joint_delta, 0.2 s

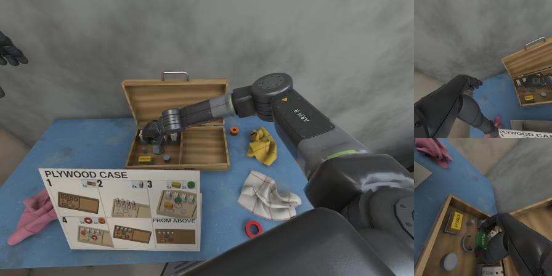R joints 83 20 -110 82 -131 32 -141, 555 9 85, 18 -4 -98, 66 75 9, 33, tips 15 23 124, 24 71 125, 7 71 125, -10 43 56, -22 42 51. L joints 101 42 -55 104 74 -110 54, 456 197 495, 0 0 -100, -100 0 0, 96, tips 15 12 123, 21 -106 124, 4 -106 125, -13 -107 122, -28 -104 102. Torso joints 342. Base. Head -22 50. Camera 70 -27 649, 59 -24 -77, -37 -93 1

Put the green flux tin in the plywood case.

R480486499469488485501485t501516496i499491498m500492497r500500500l500500500
